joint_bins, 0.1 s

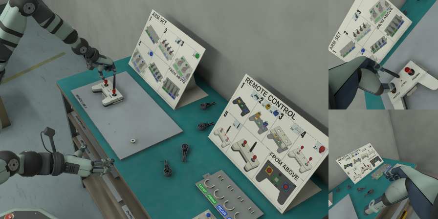R joints 144 57 45 134 28 28 34, 512 -129 263, 41 82 -40, 86 -50 -13, 81, tips 13 -10 103, 18 89 104, 3 90 105, -11 90 102. L joints 150 17 -33 116 -6 7 -2, 455 464 114, 0 0 -100, -85 -53 0, 22, tips 13 -19 105, 11 -71 106, 5 -36 62, -8 -34 55. Torso joints 687. Base. Camera 715 -875 1099, -1 75 -66, 100 1 0

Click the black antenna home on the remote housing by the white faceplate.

128 128 128 128 128 128 128 255 128 128 128 128 128 128 128 128 128 128 128 128 128 128 128 128 128 128 128 71 128 128 128 128 130 128 128 128 128 128 128 128 128 128 128 128
